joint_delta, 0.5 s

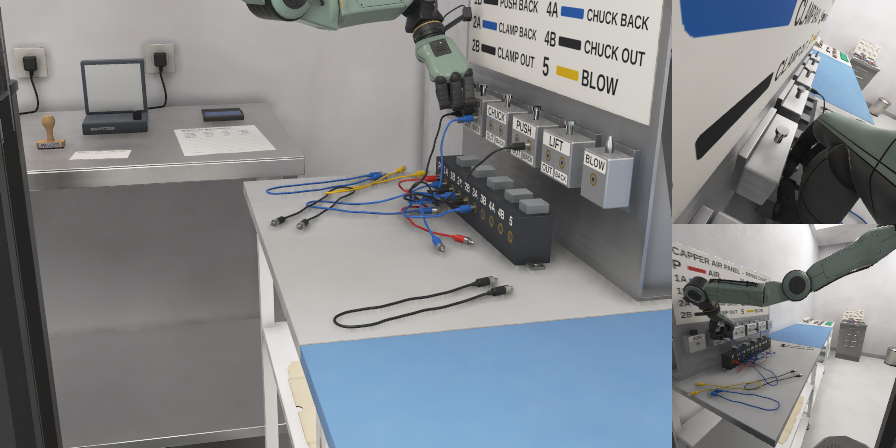R joints -29 54 39 -36 -99 120, 756 224 161, 22 5 -97, 0 -100 -5, 0, tips 19 44 129, 24 68 132, 8 54 75, -14 52 67. Torso joints 764. Base. Camera 220 -1326 477, 17 93 -32, 98 -18 -1

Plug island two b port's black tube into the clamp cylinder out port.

R501503495500501498505t500494500i499506500m500499502r500499502 B500500500
